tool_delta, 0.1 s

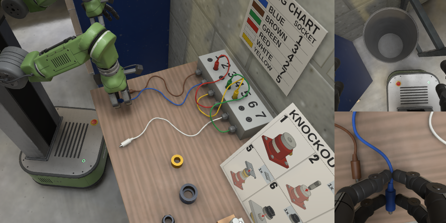R -130 728 537, 13 99 3, 20 0 -98, 0, tips 19 -5 148, 18 10 147, -18 13 146, -18 -13 146. L -228 769 930, 34 94 -4, -14 1 -99, 126, tips 18 74 147, 18 -74 147, -18 -74 147, -18 74 147. Camera 777, 2 83 56, 100 -2 0

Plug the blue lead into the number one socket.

R501500498500501500500t500518490i500476487m500480491r500519491 L500500500500500500500
